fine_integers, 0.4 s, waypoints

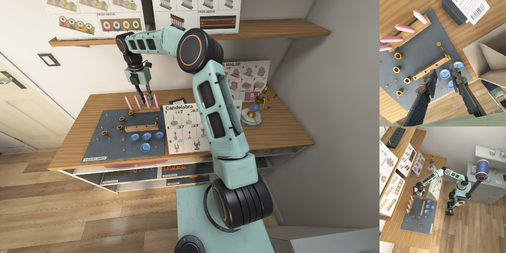R 562 303 238, -4 1 -100, -31 -95 0, 32. Base. Head -7 53. Camera -6 127 715, 60 -7 -80, -11 -99 0
56217,30348,23760,-30953,4872,647,3191,0,0,0,-1152,9221

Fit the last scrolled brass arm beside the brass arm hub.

56173,28977,8484,-31405,157,533,3192,0,-1,0,-1145,9220
